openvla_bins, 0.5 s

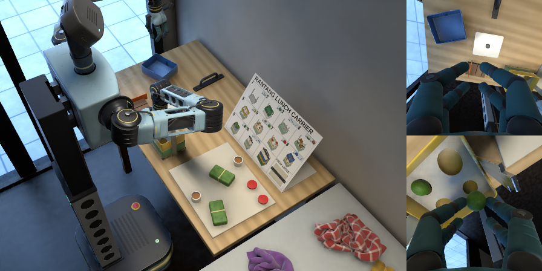R -188 -18 1773, -13 71 69, -2 70 -72, 25, tips 19 -18 131, 19 24 133, -19 27 132, -19 -27 131. L -195 -433 1844, 0 63 78, 68 57 -46, 15, tips 19 15 131, 19 -15 131, -19 -15 131, -19 15 131. Base. Camera 2312, 0 -63 -78

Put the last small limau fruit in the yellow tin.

127 135 139 128 128 128 24 128 128 128 128 128 128 128 128 128 128 128 128 128 128 128 128 128 128 34 128 128 128 128 128 128 128 128 128 128 128 128 128 128 128
